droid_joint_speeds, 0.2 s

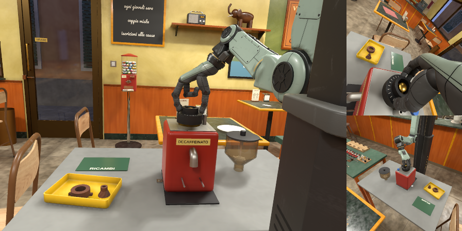R joints -18 4 110 30 -91 -51, 470 247 281, 1 0 -100, 25 97 0, 60, tips 19 17 149, 31 95 150, 8 96 150, -14 49 80. Torso joints 835. Camera -325 216 418, 97 11 -21, 12 -99 5

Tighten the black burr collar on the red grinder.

[0.10, 0.50, -0.65, 0.52, -0.83, -1.44, 0.54, 0.001, 0.024, -0.002, 0.000, -0.029, 0.000, 0.000, -0.027, 0.000, 0.000, 0.000, 0.000, 0.000]
